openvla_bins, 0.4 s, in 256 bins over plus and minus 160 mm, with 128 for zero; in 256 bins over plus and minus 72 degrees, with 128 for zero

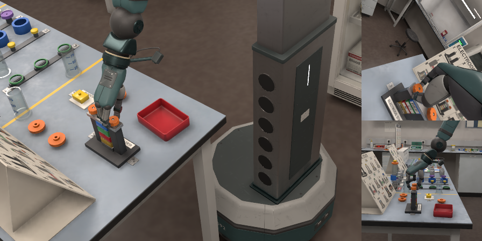R -167 -3 1248, -4 67 74, -43 66 -62, 8, tips 19 31 124, 15 64 125, 6 45 63. Base. Camera 1826, -10 -72 -69

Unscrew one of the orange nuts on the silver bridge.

129 128 128 131 83 126 0 128 128 128 128 128 128 128 128 128 128 128 128
